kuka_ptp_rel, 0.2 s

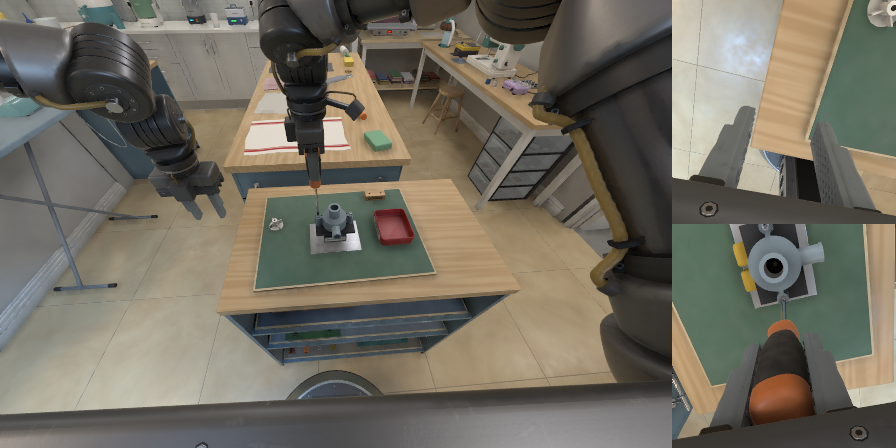R joints 130 -12 -124 74 -59 49 -96, 538 28 268, 0 -1 -100, -100 -6 0, 29. L joints 125 35 -121 113 -70 22 -13, 490 272 194, 0 0 -100, 6 -100 0, 43. Torso joints 736. Base. Head -2 50. Camera 127 -3 568, 65 -3 -76, -4 -100 0

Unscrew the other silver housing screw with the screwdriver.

R: PTP_REL {A1 -2.45, A2 0.64, A3 4.47, A4 -2.15, A5 -6.94, A6 -2.54, A7 20.51}
R: GRIP(0.1)
L: PTP_REL {A1 0.02, A2 0.02, A3 0.01, A4 0.07, A5 0.00, A6 -0.02, A7 0.05}
